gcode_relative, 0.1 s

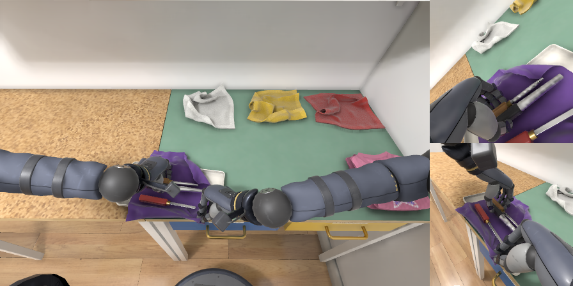R 309 55 846, -27 38 -88, 83 56 0, 0, tips 14 40 125, 21 50 125, 4 48 126, -13 47 122, -28 49 109. L 403 184 834, 1 0 -100, -99 11 -1, 30, tips 15 -24 124, 22 -70 126, 4 -69 125, -13 -68 121, -28 -66 109. Base. Head 5 52. Camera 125 7 1402, 61 5 -79, 9 -100 0

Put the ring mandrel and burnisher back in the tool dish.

T1 G91 G1 X0.0 Y0.0 Z0.0 A0.0 B0.0 C0.0 S0.1
T2 G91 G1 X0.2 Y-0.4 Z-1.9 A0.0 B0.0 C0.0 S15.7
